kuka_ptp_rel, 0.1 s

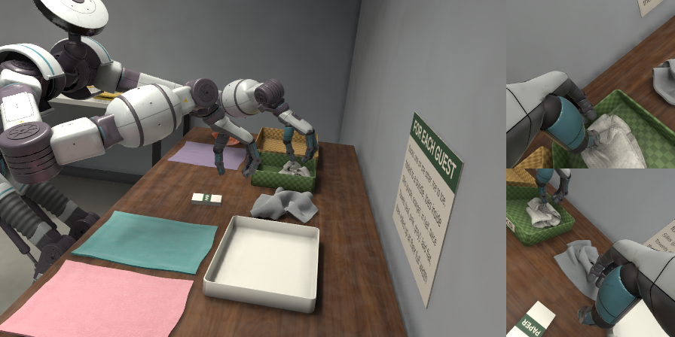R joints 108 58 -60 108 68 -74 28, 791 -262 931, 0 -1 -100, 95 31 0, 49, tips 21 23 153, 30 93 154, 6 93 154. L joints 107 25 -59 80 44 -72 36, 974 56 895, 11 -3 -99, -98 18 -11, 22, tips 21 -37 153, 29 -79 154, 6 -80 155. Torso joints 292. Base. Camera 982 -1565 1402, -10 94 -33, 99 13 9

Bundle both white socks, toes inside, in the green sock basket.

L: PTP_REL {A1 -0.23, A2 -0.04, A3 -0.06, A4 -0.10, A5 -0.18, A6 0.24, A7 0.02}
L: GRIP(22.1)
